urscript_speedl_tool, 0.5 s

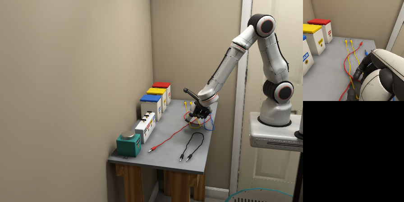R 190 716 1535, -45 86 24, 46 -1 89, 15, tips 24 41 155, 24 93 157, 9 62 105, -14 57 93, -30 55 84. Base. Camera 1624, -2 36 93, 100 4 0

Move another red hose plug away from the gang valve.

speedl(in_tool([0.037, -0.225, 0.026, 0.33, 0.02, -0.55]), a=5)
rq_move(227)
set_thumb([0.000, 0.000, 0.000])
set_index([0.000, 0.000, 0.000])
set_middle([0.000, 0.000, 0.000])
set_ring([0.000, 0.000, 0.000])
set_little([0.000, 0.000, 0.000])
set_base([0.000, 0.000, 0.000])
